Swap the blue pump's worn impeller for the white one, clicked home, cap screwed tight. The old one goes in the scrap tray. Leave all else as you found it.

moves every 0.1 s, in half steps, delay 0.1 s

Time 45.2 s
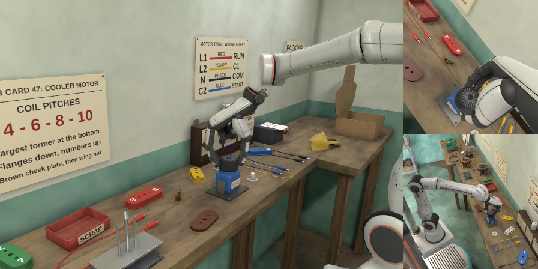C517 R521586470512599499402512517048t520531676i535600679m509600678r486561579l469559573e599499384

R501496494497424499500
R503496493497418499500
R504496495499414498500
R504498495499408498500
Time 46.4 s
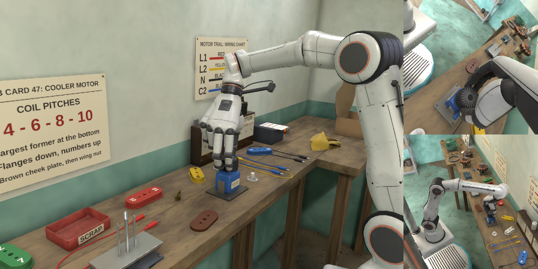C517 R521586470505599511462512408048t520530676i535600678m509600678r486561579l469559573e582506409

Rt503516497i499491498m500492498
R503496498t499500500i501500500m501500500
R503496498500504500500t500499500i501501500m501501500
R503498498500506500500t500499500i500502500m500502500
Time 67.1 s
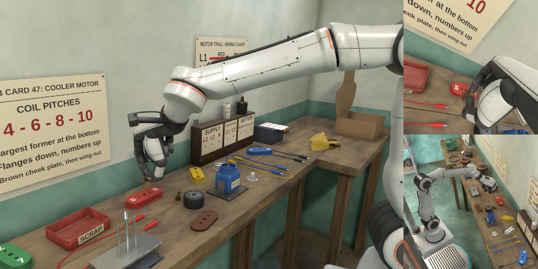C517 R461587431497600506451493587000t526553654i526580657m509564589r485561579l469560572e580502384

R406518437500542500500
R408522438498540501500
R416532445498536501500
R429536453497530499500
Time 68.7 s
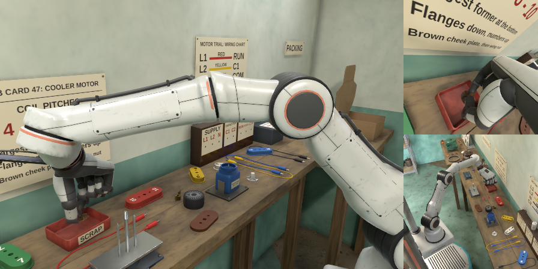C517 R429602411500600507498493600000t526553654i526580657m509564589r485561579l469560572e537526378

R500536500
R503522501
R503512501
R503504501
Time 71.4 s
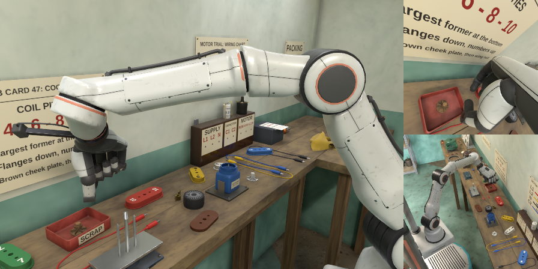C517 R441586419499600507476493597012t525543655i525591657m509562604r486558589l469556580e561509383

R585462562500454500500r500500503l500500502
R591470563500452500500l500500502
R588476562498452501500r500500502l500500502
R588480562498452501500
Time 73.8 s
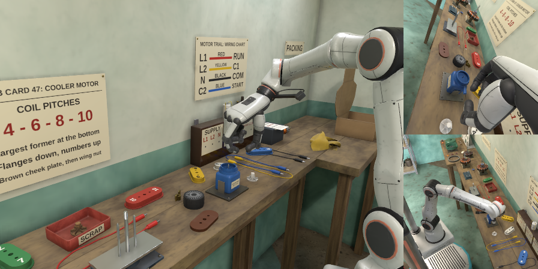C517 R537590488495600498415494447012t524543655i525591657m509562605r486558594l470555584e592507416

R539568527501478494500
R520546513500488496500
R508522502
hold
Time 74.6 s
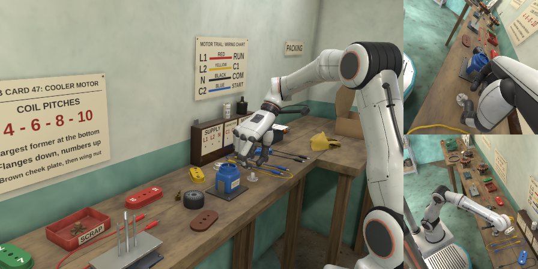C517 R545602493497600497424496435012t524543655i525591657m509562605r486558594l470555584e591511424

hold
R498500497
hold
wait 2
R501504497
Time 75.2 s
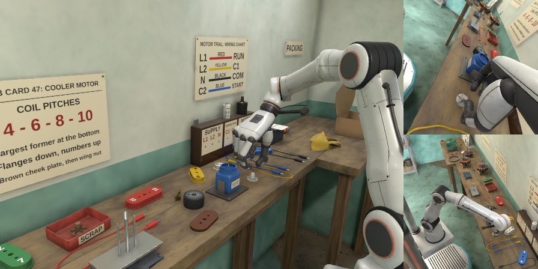C517 R544603493497600497424496435012t524543655i525591657m509562605r486558594l470555584e591511424

R500510496
R500518496
R498520497
R499520498
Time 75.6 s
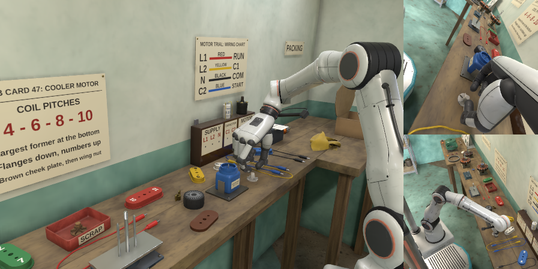C517 R544606493497600497424496435012t524543655i525591657m509562605r486558594l470555584e590511424

R501518497
R501516497
R501512497
hold
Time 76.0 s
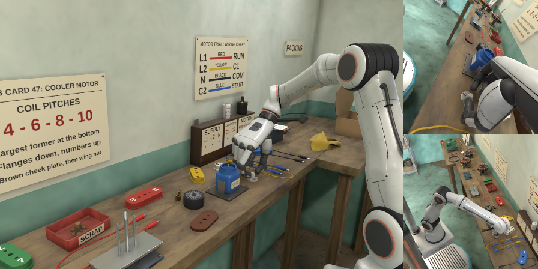C517 R544610493497600497424496435012t524543655i525591657m509562605r486558594l470555584e590512425

hold
hold
R500498500t500505500i501494500
hold
Ri501494500
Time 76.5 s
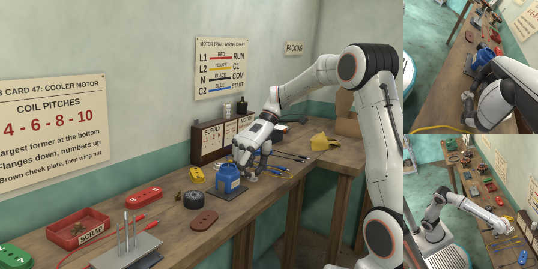C517 R544610493497600497424496435006t524546655i525587657m509562605r486558594l470555584e590512425

Rt500503500i500494500
Ri500494500
Rt500502500i500494500
Rt500503500i501494500
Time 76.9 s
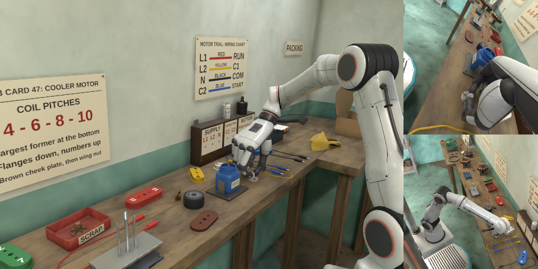C517 R544610493497600497424496435001t524549655i526581658m509562605r486558594l470555584e590512425

Rt500500499i500498499
Rt501504498i501495497m500500499r500500498l500500499
Rt501508496i501492495m500500495r500500496l500500496
Rt501511495i502490494r500500496l501501496
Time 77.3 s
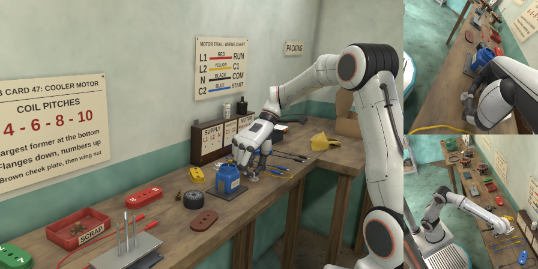C517 R544610493497600497424496435000t525550654i526578657m509562603r486557592l470555583e590512425

Rm500500495r500500496l501501496
R501494497t501511496i502489495m500500496r500500496l501501496
R501486497m500500496r500500496
R498468497m500500496r500501496l500501497
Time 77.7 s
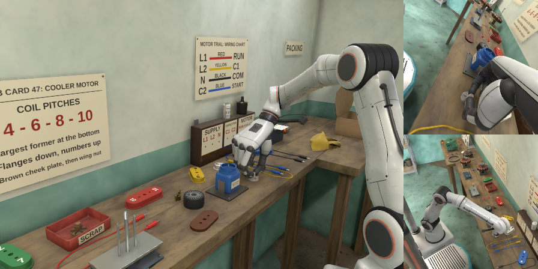C517 R544609493497600497424496435000t524551654i526578657m509562598r486557587l470557578e590511425

R495446492t502511495m500500496r500501496l500501497
R484426482m500500496r500501496l500501497
R472416471m500500496r500501496l500501497
R457422456
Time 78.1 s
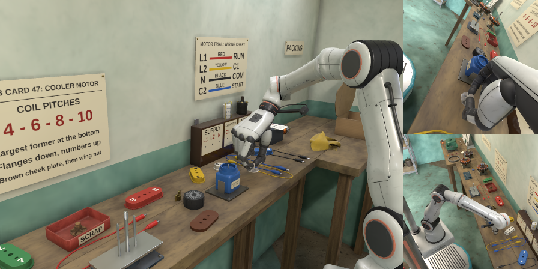C517 R540595489497600498424496435000t524550654i526578657m509562592r486558582l469558574e590508419

R443436442m500501497r499502498l500501498
R436458434
R432478432
R441494443m500501499r500502499
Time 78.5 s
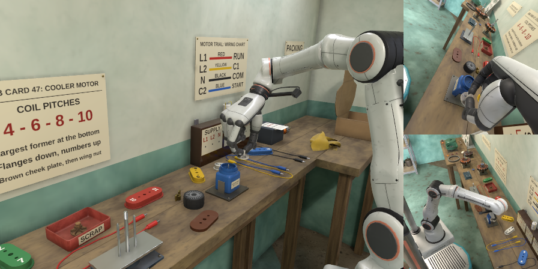C517 R527585476498600498424497435000t524550654i526578657m509563589r486560580l469559572e589504409

R458502458
R478504476
R492504491
hold
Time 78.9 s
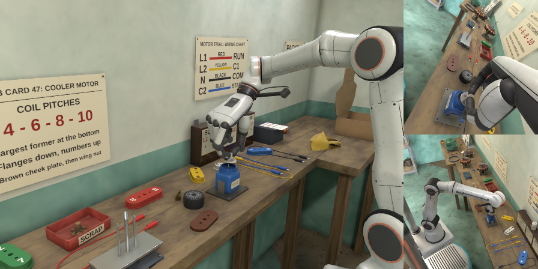C517 R521585470498600498424497435000t524550654i526578657m509564589r486561579l469559572e589504406

hold
hold
R500502500
R499506498
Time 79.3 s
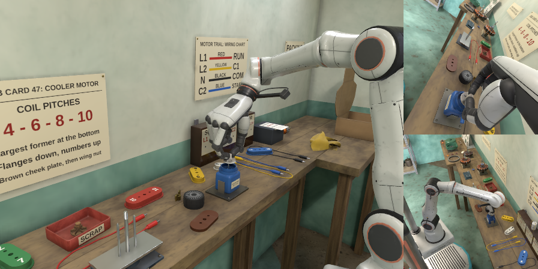C517 R521586470497600498424497435000t524550654i526578657m509564589r486561579l469559572e589504406

R499510498
R499512498
R500512500
R500512500
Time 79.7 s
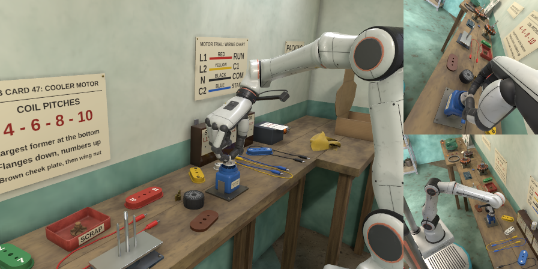C517 R520588470498600497424496435000t524550654i526578657m509564589r486561579l469559572e588504406

R502510499
R502506499
R502502499
hold
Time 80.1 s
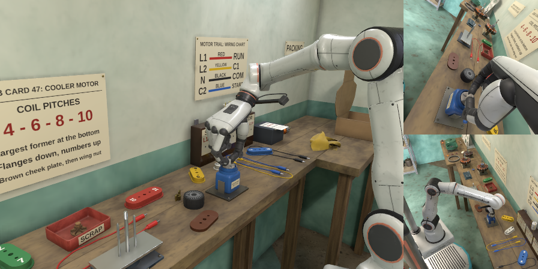C517 R520590470497600498424496435000t524551654i526578657m509564589r486561579l469559572e588504407

hold
hold
R502504499t503518492i503484490m500500501r500499501l501500501
R502510499t504525487i505478485
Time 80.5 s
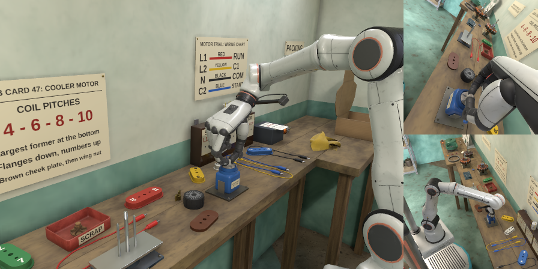C517 R520590470497600498424496435000t524551654i529578657m509564589r486561580l469559572e588504407

R502518499i502477484
R500522500t507525487i499477485r499501499
R498526501
R499530503t506525487
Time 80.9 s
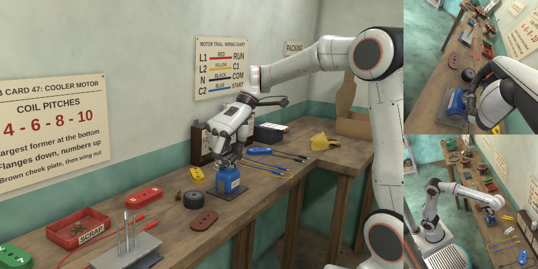C517 R521592470497600497424496435000t522551653i527578656m509564589r485561580l469559573e588504407

hold
R499526503
R499518503
R499508503
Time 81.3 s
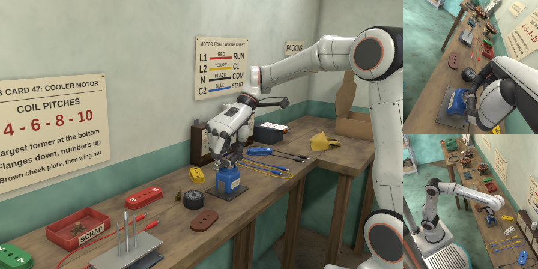C517 R521592470497600498424496435000t522551653i526578656m509564589r485561580l469559573e588504407

R499500503
R499492503
R499492503
hold
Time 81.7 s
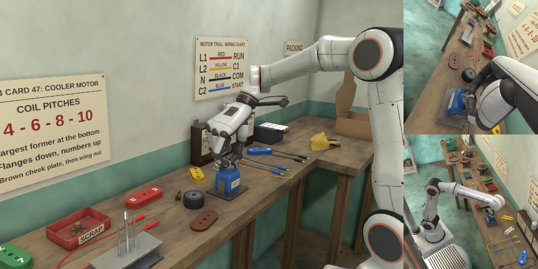C517 R521591470497600497424496435000t522551654i526578657m509564589r485561580l469559573e588504407

hold
Rt503513494i503487493l500501500
R498494501502498499500t500500499i500499500l500500501
R498496501502496499500t500499500i500501500l500499500
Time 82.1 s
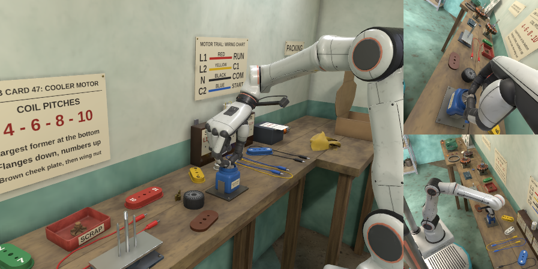C517 R521591470497600497424496435000t523551654i527578657m509564589r485561580l469559572e588504407

Rt499498500i498502500l501499500
R500498500501496502500t500499499i499502499l501500500
R500498500t500498499i500502499
R500492500500498500500t501492500i499510499m500499506r501497504l500500503
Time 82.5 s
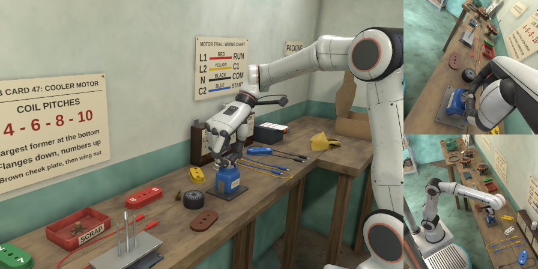C517 R520591470497600498426496432002t522548654i526580657m509564589r485561580l469559572e588504407

R499480498t501487502i498516499m500498510r500498504l501498504
R493464493501498497500i498513500m500498511r500497509l501497508
R486452485502496496500t501496500i499506500m500500508r500499506l501498507
R476448475504494495500m500500506
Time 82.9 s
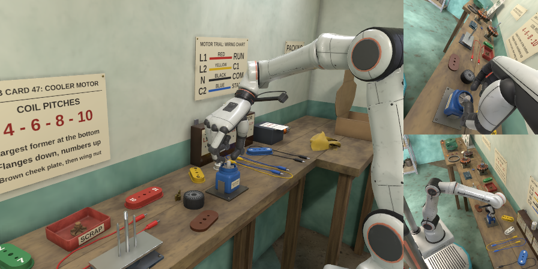C517 R519586470498600498427498432021t523536656i524595657m509561600r486558587l469556579e588504406

R469450467504492495500r500500503l501500502
R472462471504492495500r500500503l501500503
R482476480503494498500r500500503
R493488490r500500503
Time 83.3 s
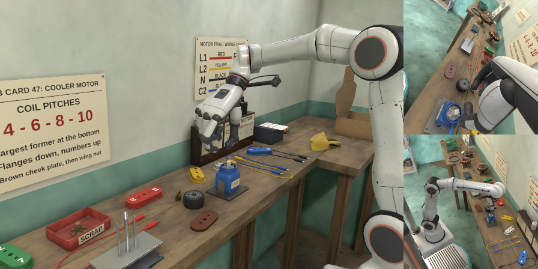C517 R513577464502600502431503428020t524537655i524596657m509561605r486558591l470556583e587503403

R500496496500500500500r500499502
hold
R500500500
hold
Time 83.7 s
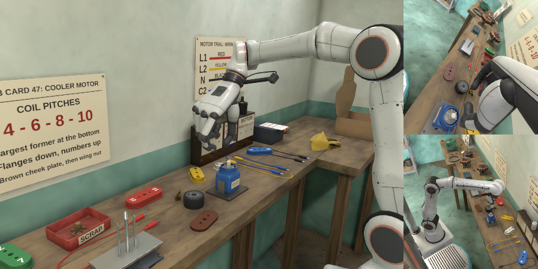C517 R513576463502600502431503427020t524537655i524596657m509561605r486557594l470556584e587503403

Rt500497505i500506507m499500506
Rt500483517i501522519m498502529
Rt501467522i505540521m498531559
Rt500458515i508543511m500577563
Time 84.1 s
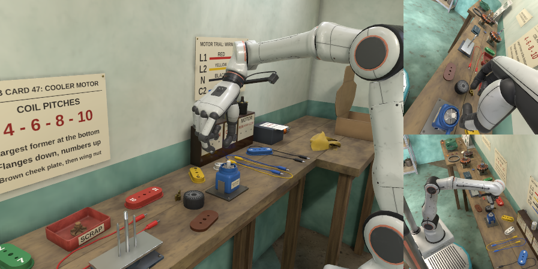C517 R513576463502600502431503427051t524520672i525620676m507565638r486557594l470556584e587503403

Rt498464503i507524502m502574540
Ri505510498m502554512
Rt498491498i503503499m501523500
hold
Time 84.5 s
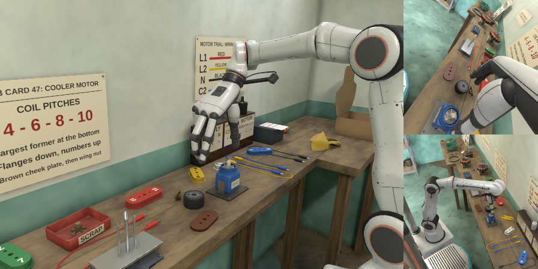C517 R513576463502600502431503427136t522485675i532646678m509642678r486557594l470556584e587503403

hold
R489502486502496499500t500509502i500493501m500495500
R472506471503492498500t500513502i500487501m500488500
R451520451506488494500t500515501i500487500m500488500
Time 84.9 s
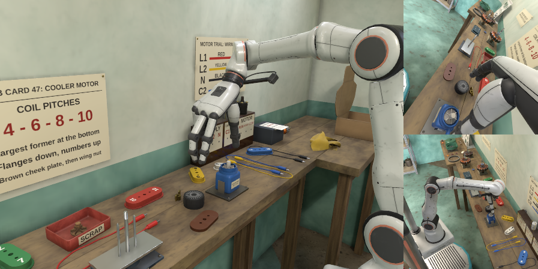C517 R511576462503600503433504426134t522489676i534643678m509646678r486557594l470556584e586503402

R438538438507484493500t500511500i500489500m500488500
R439558439508484495500t500509499i500489500m500488500
R450570452506486498500t500511500i500488500m500488500
R469564470503492501500t500512500i500489500m500488500
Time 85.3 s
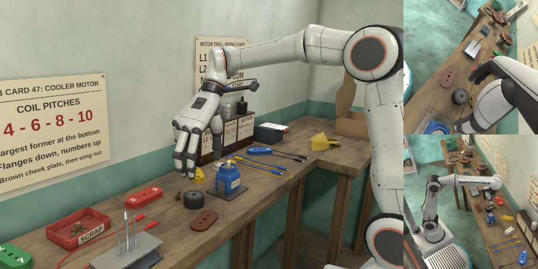C517 R498588449508599509443512419098t522506677i533624678m509627678r486557594l470556584e580504401

R487546487t500512500i500489500m500488500
R498522497t500510500i500490500m500488500
Rt500508500i500495500m500495500
R502498499501500502500t500502500i500497500m500495500
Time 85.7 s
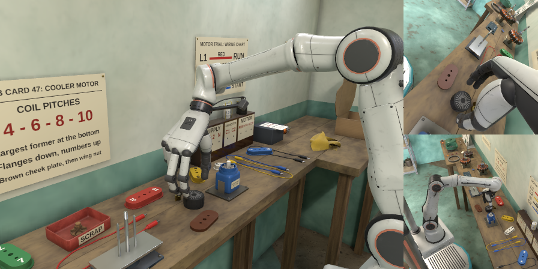C517 R496595447507599510444512418072t522520677i533612678m509614678r486557594l470556584e579504402

Rt500502500
Rt500504500i500496500m500496500r500500499l500500499
R503498501t499501500i500499500m500499500r499500500l500499500
Rr500500501
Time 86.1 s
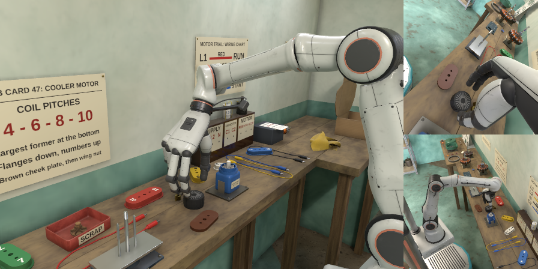C517 R496595447507599510444513418066t522523677i533610678m509610678r486557593l469556584e579504401

R503498501m500501500r500500501l501500501
R503498501i500501500
hold
R503498501
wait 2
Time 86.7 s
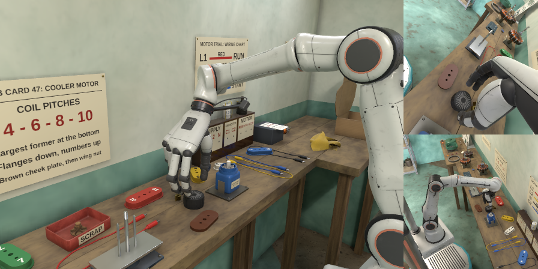C517 R496595447507599510444512418068t521522677i533611678m509611678r486557594l470556585e579504401

R500510500t500501500i500499500m500499500
R498524501
R500538500
R500542500
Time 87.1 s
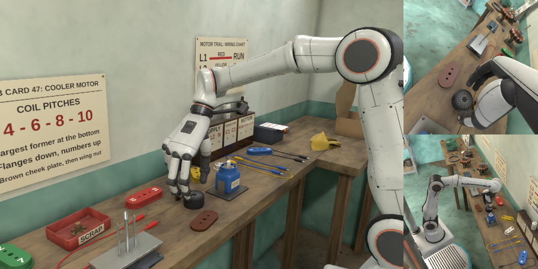C517 R496601448507599510444513418067t521522677i533610678m509610678r486557594l470556585e578505402

R500538500
R502526499
R503512498
hold
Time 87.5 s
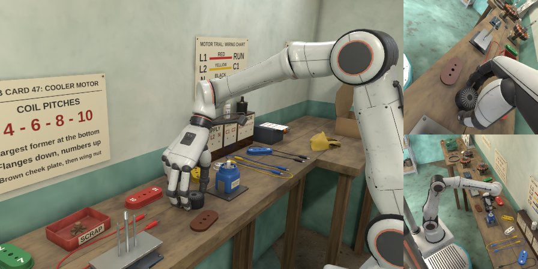C517 R496606448507599510444513418067t521522677i533610678m509610678r486557594l470556585e577505404

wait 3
R500498500
R499498498
hold
hold
